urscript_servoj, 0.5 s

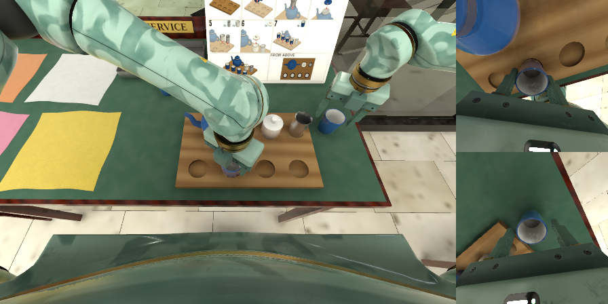R joints 111 59 -111 109 -117 92 -133, 476 -306 876, -1 -1 -100, -43 -91 1, 77. L joints 113 7 -109 120 115 -82 99, 333 -10 877, 1 0 -100, -57 -82 0, 57. Torso joints 256. Base. Head 0 63. Camera 165 0 1270, 45 0 -89, 0 -100 0
servoj([1.9307, 1.0331, -1.9396, 1.9055, -2.0414, 1.6007, -2.3220]) # right
rq_move(77) # right
servoj([1.9742, 0.1203, -1.9076, 2.0888, 2.0047, -1.4264, 1.7314]) # left
rq_move(122) # left
set_torso([0.256])
set_base([0.000, 0.000, 0.0000])
set_head([-0.0011, 1.0991])

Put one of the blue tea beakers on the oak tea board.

servoj([1.9032, 1.0281, -1.9417, 1.8997, -2.0504, 1.5731, -2.3068]) # right
servoj([1.9641, 0.1168, -1.9155, 2.0868, 1.9888, -1.4214, 1.7344]) # left
rq_move(134) # left
set_base([0.000, 0.000, -0.0002])
